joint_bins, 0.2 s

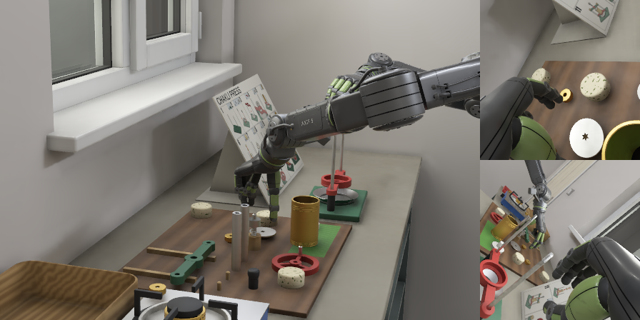R joints 53 27 -35 69 112 -78 -80, 549 -78 207, 11 58 -81, -15 81 56, 30, tips 15 25 124, 21 69 126, 4 69 125, -12 70 122, -28 72 109. L joints 72 75 -94 98 79 -30 4, 492 371 78, 4 -1 -100, -92 38 -4, 85, tips 15 3 124, 23 -96 126, 6 -96 126, -10 -40 66, -21 -39 59. Torso joints 407. Base. Camera -393 1657 588, 57 -78 -25, -80 -60 2

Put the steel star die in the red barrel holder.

128 128 128 128 128 128 129 80 128 128 128 128 128 128 128 128 128 128 128 128 128 128 128 132 123 110 122 125 142 132 224 128 128 128 128 128 128 128 128 128 128 128 128 128 128 128 127 128 128 128
